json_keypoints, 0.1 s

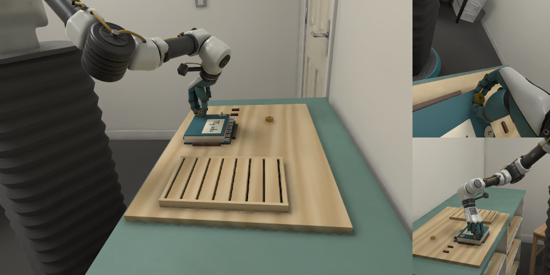R 346 -377 64, 1 -1 -100, 32 95 -1, 25, tips 15 26 124, 24 66 126, 6 66 125, -10 40 66, -21 39 60. Base. Camera -333 -1018 404, 67 61 -43, 64 -76 -9
{"arm": {"points": [345.5, -375.8, 184.1, 339.1, -398.3, 64.4, 353.3, -356.1, 64.0], "thumb": [15.2, 26.4, 124.2], "index": [24.2, 65.6, 125.6], "middle": [5.9, 66.4, 125.3], "ring": [-9.9, 39.8, 65.9], "little": [-21.0, 38.7, 59.6]}, "base": [0.0, 0.0, 0.000]}

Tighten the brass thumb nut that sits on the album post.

{"arm": {"points": [346.4, -375.1, 184.7, 347.4, -394.3, 64.8, 345.5, -357.9, 64.5], "thumb": [15.2, 30.4, 124.2], "index": [24.2, 59.6, 125.6], "middle": [5.9, 61.4, 125.3], "ring": [-9.9, 39.8, 66.0], "little": [-20.6, 38.8, 59.7]}, "base": [0.1, 0.0, 0.000]}
